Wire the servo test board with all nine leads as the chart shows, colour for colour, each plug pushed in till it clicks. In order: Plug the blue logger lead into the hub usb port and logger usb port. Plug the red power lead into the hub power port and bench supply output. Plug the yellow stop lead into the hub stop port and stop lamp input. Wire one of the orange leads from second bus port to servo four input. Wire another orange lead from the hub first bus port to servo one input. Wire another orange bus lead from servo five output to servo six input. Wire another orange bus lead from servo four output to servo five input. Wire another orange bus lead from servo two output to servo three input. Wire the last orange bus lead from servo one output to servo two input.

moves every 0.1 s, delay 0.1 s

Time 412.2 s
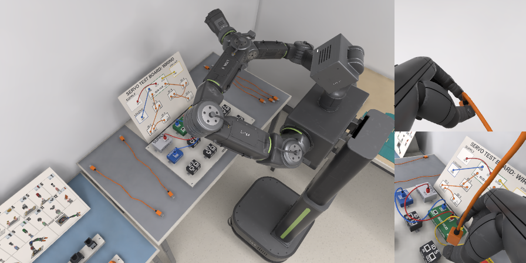C557 R527749474496592460402504519019t512517605i512561605m506536563r492534555l482533550e620732509 L513663479472552581543582462003t514473604i513453605m505463553r492464547l482465543e504665366

hold
hold
Rt500506500i500496500
hold
Rt500506500i500496500
Rt500505500i500496500
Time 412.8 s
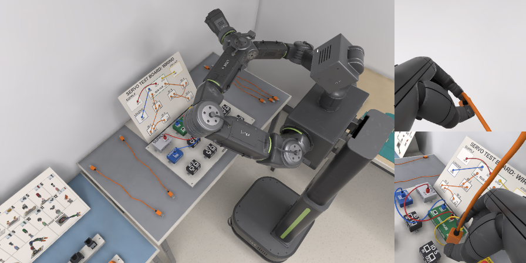C557 R527749474496592460402504519014t512521605i513559605m506536563r492534555l482533550e620732509 L513663479472552581543582462002t514473604i513453605m505463553r492464547l482465543e504665366

Rt500504500i500496500
Rt500504500i500496500
Rt500504500i500496500
Rt500505500i501496500 Lt501481493
Rt500505500i501495500
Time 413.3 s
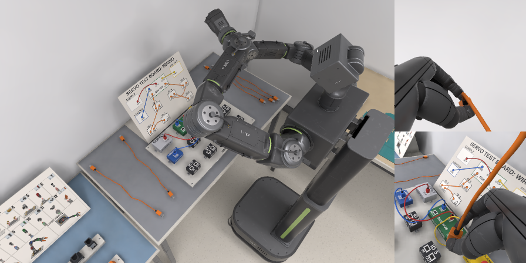C557 R527749474496592460402504519005t513528605i513553605m506536563r492534555l482533550e620732509 L513663479472552581543582462002t514473604i513453605m505463553r492464547l482465543e504665366

Rt500502499i500498499
Rt501509497i501491497m500500498r500500499l500500498
Rt502516494i503484494m500500497r500500497
Rt502519492i503482493l501500498
Rm500500497r500500498l501500498
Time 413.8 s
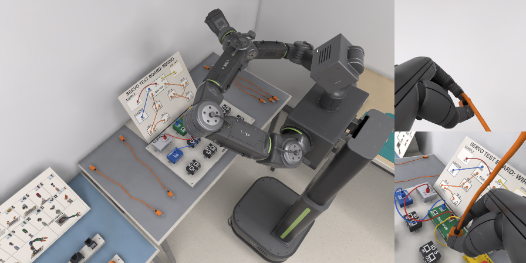C557 R527749474496592460402504519001t513530604i514551605m506536561r492534554l482533549e620732509 L513663479472552581543582462002t513473604i513453605m505463553r492464547l482465543e504665366

Ri503482493m500500497r500500498
Rr500500498l500500498
Rm500500497r500500498l500500498
hold
Rt506517494i499481492m500500497r500500498l500501498
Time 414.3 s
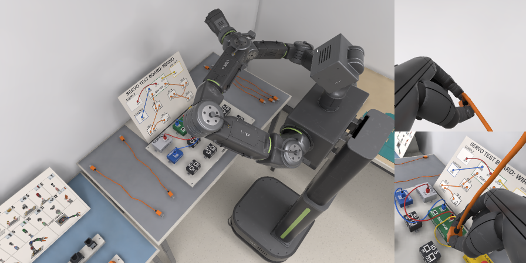C557 R527749474496592460402504519000t511532603i518550606m506536557r492534551l482533546e620732509 L513663479472552581543582462002t513473604i513453605m505463553r492464547l482465543e504665366

hold
Rt508516493i496482491m500501498r500501498l500501498
Rt505516494i491487494
Ri494485493m500501499r500501499l500501499
Ri500481492r500501499l500501499
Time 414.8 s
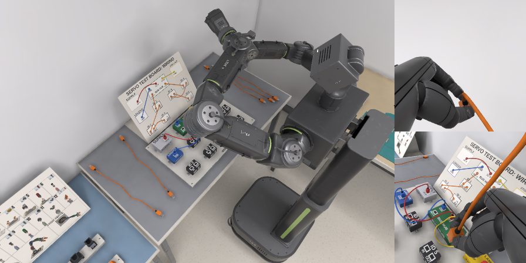C557 R527749474496592460402504519000t507533603i516550605m506537553r492534548l482534544e620732509 L513663479472552581543582462002t513473604i513453605m505463553r492464547l482465543e504665366

hold
Ri495483493r500501499
hold
hold
Rt514514496i502482492
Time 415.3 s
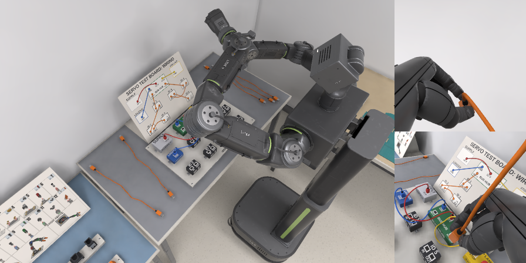C557 R527749474496592460402504519000t499537601i515548605m506538553r492536547l482535543e620732509 L513663479472552581543582462002t513473604i513453605m505463553r492464547l482465543e504665366

hold
hold
Ri502485493
Rt515517495i502484493
hold
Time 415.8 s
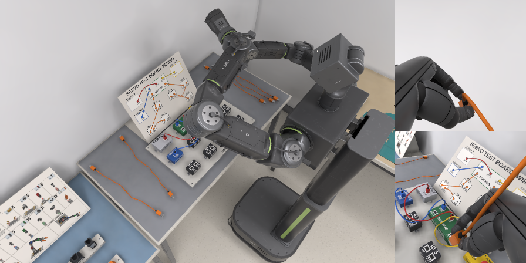C557 R527749474496592460402504519000t499536601i516544604m506538553r492536547l482535543e620732509 L513663479472552581543582462002t513473604i513453605m505463553r492464547l482465543e504665366

hold
hold
Rt516516495i501485492
hold
hold
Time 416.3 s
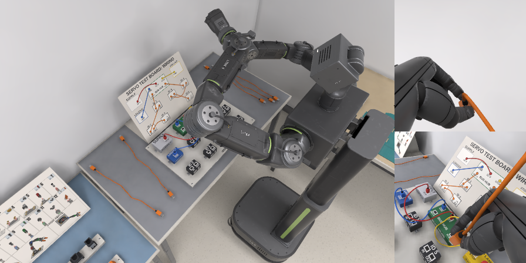C557 R527749474496592460402504519000t498538601i516543604m506538553r492536547l482535543e620732509 L513663479472552581543582462002t513473604i513453605m505463553r492464547l482465543e504665366

hold
hold
hold
R502500500500502500500 L498506496499500499500
R503502501500504500500 L493515493498500497500
R504504503500508500500 L486529488495500494500
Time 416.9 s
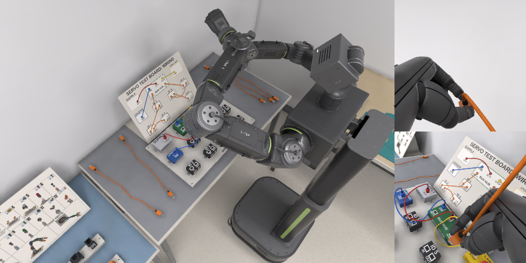C557 R527749474496592460402504519000t498538601i517542604m506538553r492536547l482535543e620732509 L513663479472552581543582462002t513473604i513453605m505463553r492464547l482465543e504666366

R505506505500512500500 L480542484493500492500e490518483
R506507506500514500500 L474552481491499489500e489521478
R507508507500516500500 L472557479490499488500e489523476
R508509508500516500500 L471560478489500487500e490526475
R508509509500516500500 L470561477488500487500e491526475
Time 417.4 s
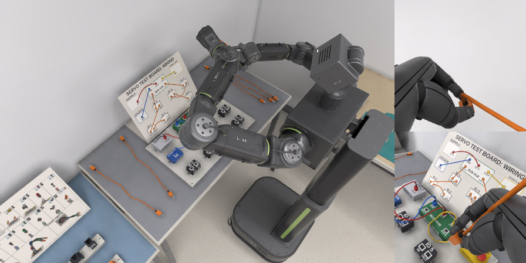C557 R528752476490592461406504534000t498538601i517542604m506538553r492536547l482535543e624733510 L505680473479562575552572455002t513473604i513453605m505463553r492464547l482465543e500673358

R508509508500516500500e510499502 L470562477488500487500e493525476
R508509508500517499500e509494504 L470562477489500488500e494524478
R509509508500517499500e508494504 L470562477489499488500e496522480
R508509508500517500500e507494504 L471561478489499487500e497521483
R508509509500516500500e506493504 L474561483489499487500e496519490
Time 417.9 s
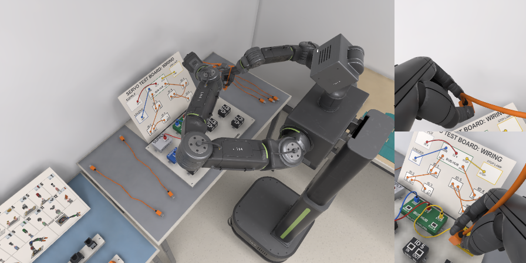C557 R531756480481592464417505555000t498538601i517542604m506538553r492536547l482535543e628733510 L493705464491576565564554445002t513473604i513453605m505463553r492464547l482465543e497683348

R508509509500516500500e505494503 L479562489489500487500e496516500
R508509508499516500500e504494502 L489563501489500488500t502480492i503518492e495512514
R508510509499517500500e503492503 L497564511489500488500
R507512508500516500500e499492502 L505565521489499488500
R506516506500515499500e498494502 L509565526489499487500
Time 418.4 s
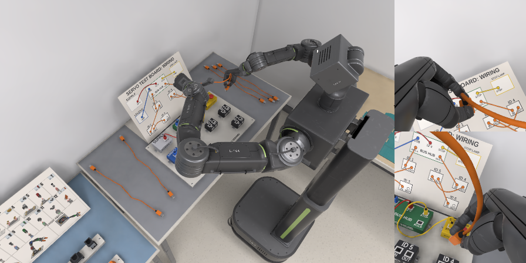C557 R534760484474591469431505573000t498538601i517542604m506538553r492536547l482535543e630730512 L485731461505585552572533439002t512472604i516453606m505463553r492464547l482465543e495689349

R504525504500513499500e497503499 L511566527489499488500t506481493i500519491
R502533502500511500500e496512495 L512566527490500488500
R500540499500510500500e495519492 L512567524491500490500
R498544497500509500500e494523490 L512567521493500493500
R498546497500508500500e493524489 L512569517495499495500
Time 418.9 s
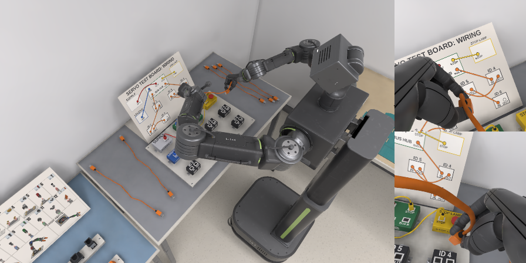C557 R535771486469591474446505584000t498538601i517542604m506538553r492536547l482535543e630732511 L489759471520590539576511435002t511472604i514453606m505463553r492464547l482465543e494697368

R498547497500508500500e493525488 L512569515
R498546497500508500500e493524487 L511568513498499498500t506480492i503518492
R498543497500508500500e492523487 L510564511499500498500
R498535497500506500500 L509553508
R499526498500504500500 L507539505
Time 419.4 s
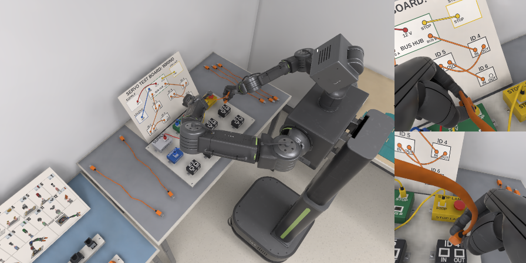C557 R533789485466591477456506589000t498538600i517542604m506538553r492536547l482535543e627742506 L494786477525591534576503435002t515472604i513453605m505463553r492464547l482465543e496713380

R500514498 L504522503t501480492
R501506499
R501502499501501500500
R501500499 Lt499481493
hold
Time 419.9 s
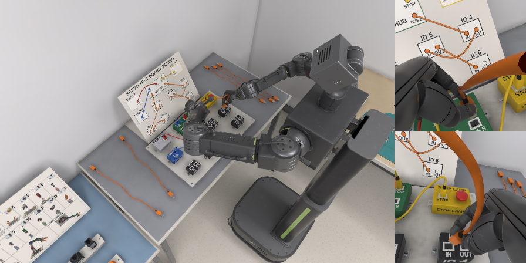C557 R533796485466591478459506591000t498538600i517542604m506538553r492536547l482535543e626745504 L495797479526590534576502435002t516472604i513453605m505463553r492464547l482465543e498721383

hold
hold
hold
hold
L502502499500500501500
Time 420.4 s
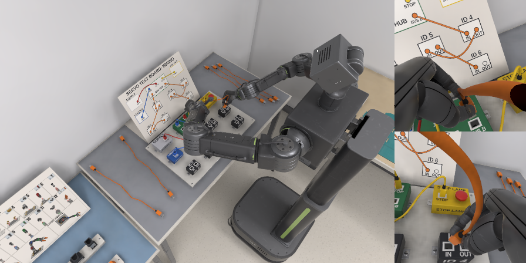C557 R533796485466592479460506591000t498538600i517542604m506538553r492536547l482535543e626745504 L495797479526590534576503435002t515472604i513453605m505463553r492464547l482465543e498721383

L502505498500501502500
L503510498500503503500
L503513498500504504500
L503514498500504503500t499480493
L502512498500503503500
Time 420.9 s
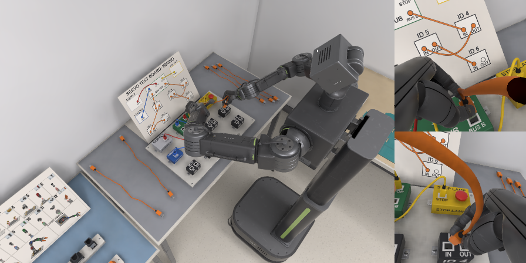C557 R533796485466592479460506591000t498538600i517542604m506538553r492536547l482535543e626745504 L496800479524591533574505433002t515472604i513453605m505463553r492464547l482465543e498723383

L502510498
L501508499
L501507499
L501507499
hold
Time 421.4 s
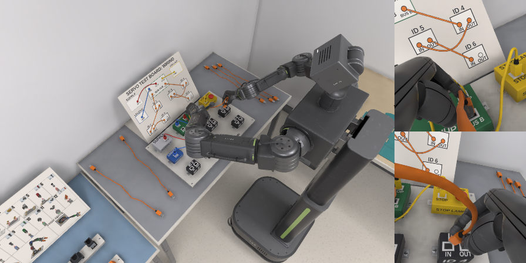C557 R533796485466592479460506591000t498538600i517542604m506538553r492536547l482535543e626745504 L496803479523592533573507432002t512472604i513453605m505463553r492464547l482465543e499726383

L500507498
hold
L499506498
hold
hold
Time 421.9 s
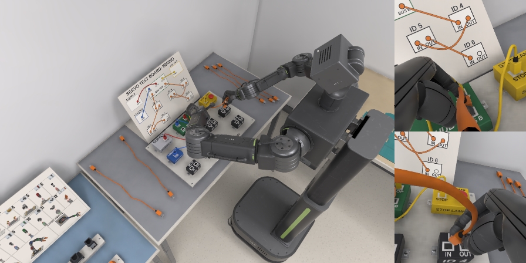C557 R533796485466592479460506591000t498538600i517542604m506538553r492536547l482535543e626745504 L496805479523592533573507431002t513472604i513453605m505463553r492464547l482465543e500728384

hold
hold
L500502498
L500501498
L500500498
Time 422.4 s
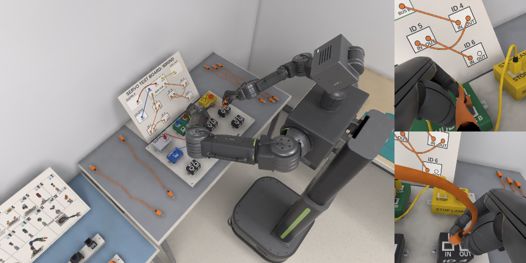C557 R533796485466592479460506591000t498538600i517542604m506538553r492536547l482535543e626745504 L496805479523592533573507431002t513472604i513453605m505463553r492464547l482465543e500728384

L500498498
L500496499
L500493499
L501490500
L502489500
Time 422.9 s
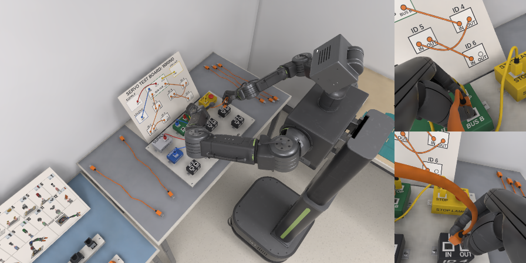C557 R533796485466592479460506591000t498538600i517542604m506538553r492536547l482535543e626745504 L496803479523592533573506432002t512472604i513453606m505463553r492464547l482465543e499727383

L502490500
hold
hold
hold
Lt503480492
hold
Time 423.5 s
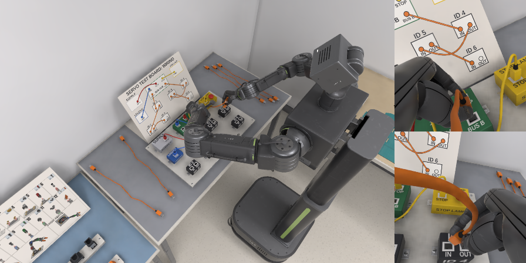C557 R533796485466592479460506591000t498538600i517542604m506538553r492536547l482535543e626745504 L496801479523592533573506432002t512472604i513453606m505463553r492464547l482465543e499725383

hold
L501501499500498498500
L500502499499496496500e501497506
L500505499499493492500
L500507500498491491500
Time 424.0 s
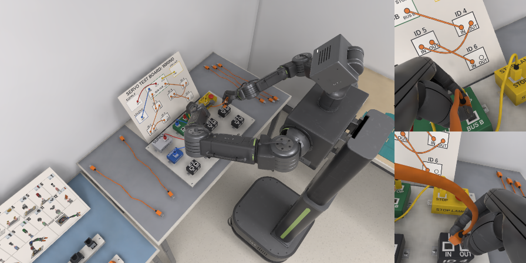C557 R533796485466592479460506591000t498538600i517542604m506538553r492536547l482535543e626745504 L496801479524591533575504433002t512472604i513452606m505463553r492464547l482465543e499725383

L500508500498491491500
L500508499498493493500
L501506499499493496500
L501504499500493498500
L501502499500494500500
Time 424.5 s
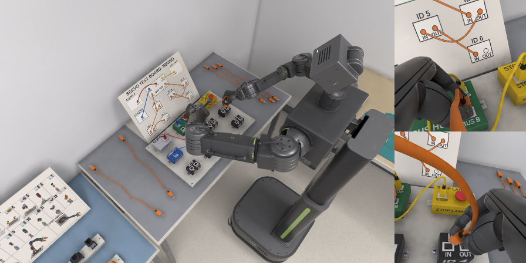C557 R533796485466592479460506591000t498538600i517542604m506538553r492536547l482535543e626745504 L496804479530589534581495442002t512472604i513452606m505463553r492464547l482465543e500725385

L501501499t504481492
L501501499500501500500
L501501499500506500500
L501501499500509500500t503481493i504521491
L501501499500510500500
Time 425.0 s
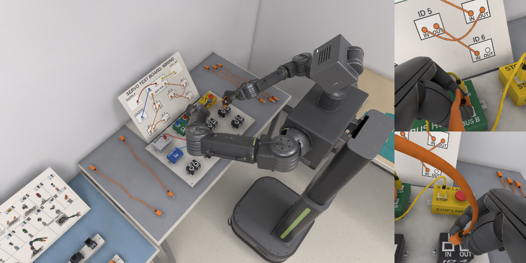C557 R533796485466592479460506591000t498538600i517542604m506538553r492536547l482535543e626745504 L496805479530589534582495443002t512472604i513452606m505463553r492464547l482465543e500727385

hold
hold
L501500499500497500500
L501500499500492500500
L502501498500490500500
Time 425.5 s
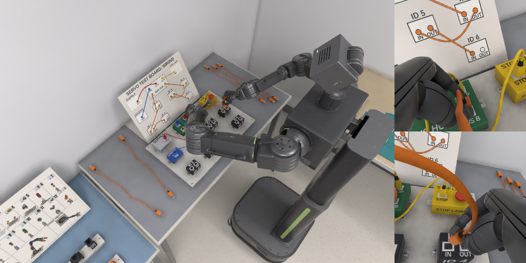C557 R533796485466592479460506591000t498538600i517542604m506538553r492536547l482535543e626746504 L496805479532589532578495438002t512472604i513453606m505463553r492464547l482465543e500725386

L502501498500490500500
L501501498500495500500
L501501499500500500500
L501502499500504500500
L501503499500505500500e501496506
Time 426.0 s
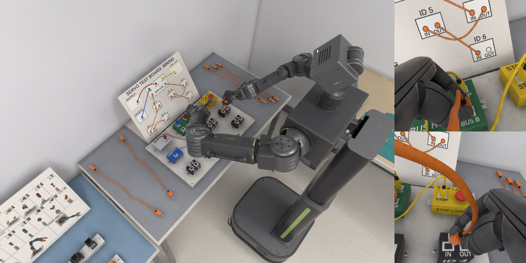C557 R533796485466592479460506591000t498538600i517542604m506538553r492536547l482535543e626745504 L496805479529589535583495444002t512473604i513453606m505463553r492464547l482465543e500728385

L501504499
L501504499
hold
hold
hold
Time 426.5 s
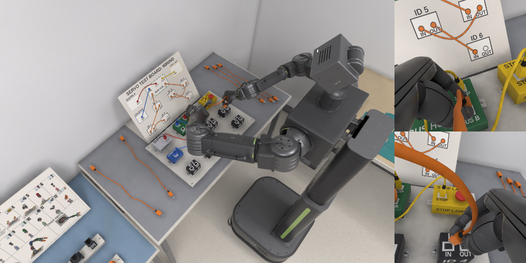C557 R533796485466592479460506591000t498538600i517542604m506538553r492536547l482535543e626745504 L496806479530589534581495441002t512473604i513453606m505463553r492464547l482465543e500727386

Lt504471487i506528484
Lt505466483i507533480
Lt505466482i508533479
Li507533479
L501502499t505466482
L501503499
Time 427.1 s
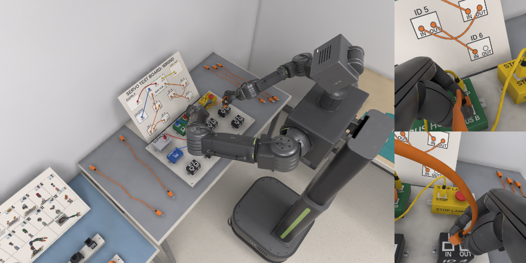C557 R533796485466592479460506591000t498538600i517542604m506538553r492536547l482535543e626745504 L496806479530589534581495441002t512472604i514453606m505463553r492464547l482465543e500727386

L501505499
L500507498
L500509498
L500510498
L500510498499500500500
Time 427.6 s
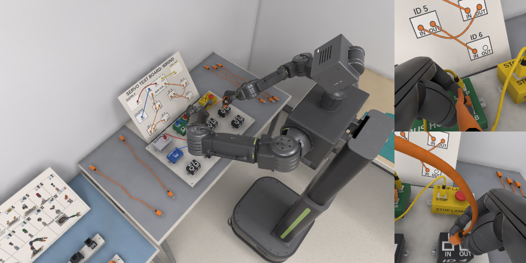C557 R533796485466592479460506591000t498538600i517542604m506538553r492536547l482535543e626745504 L496807479530589534581495441001t513472604i514453606m505463553r492464547l482465543e501727386

L500510498
hold
hold
hold
hold
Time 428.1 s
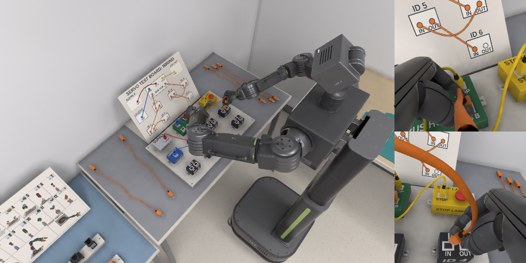C557 R533796485466592479460506591000t498538600i517542604m506538553r492536547l482535543e626745504 L496808479530589534581495441002t513472604i514453606m505463553r492464547l482465543e501728387

L501505499t504469485i506530482
L501504498t501484494i502514493m500500502r500500501l500500501
L501502498t500503499i499494499m500501506r500502506l500501504
L500500498t500510500i499487500m500501508r500502507l501502506
L499496496t499511500i499485500
R500499499 L497488494m500500504r500500503l500501503
R499499500 L494480490t500503500i500495500
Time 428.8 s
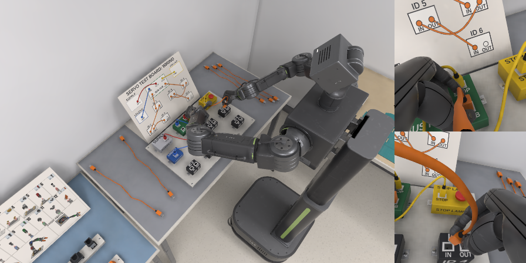C557 R533796485466592479460506591000t498538600i517542604m506538553r492536547l482535543e626745504 L496808479530589533581494441014t513480604i513443605m505464561r492466554l482467548e501728386

R497500501500499500500 L492472485i500498500r500500501l500500501
R496501501 L492463480t500499500e487472478
R497501501 L496457474i500500501e486467472
R498500500 L509459468i500502500e487469464
L524464462i500502500
